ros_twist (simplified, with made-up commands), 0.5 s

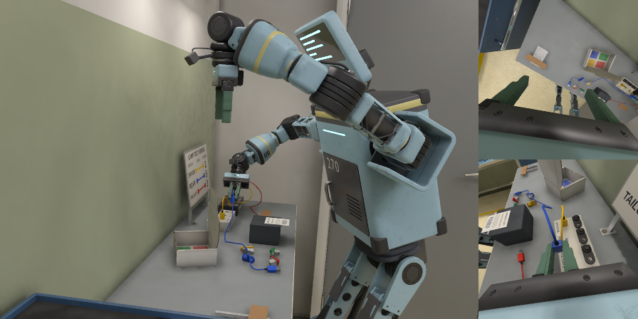R 382 -396 110, 27 76 -59, 94 -34 0, 17. L 537 234 486, 0 0 -100, 0 -100 0, 110. Base. Camera 688 1216 542, -20 -97 -16, -98 19 5

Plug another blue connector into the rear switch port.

right_twist: {linear: {x: -0.006, y: 0.063, z: -0.026}, angular: {x: 0.00, y: 0.00, z: 0.00}}
right_gripper: {position: 0.000}
left_twist: {linear: {x: 0.000, y: 0.000, z: 0.000}, angular: {x: 0.00, y: 0.00, z: 0.00}}
left_gripper: {position: 0.110}
cmd_vel: {linear: {x: 0.000, y: 0.000}, angular: {z: 0.000}}
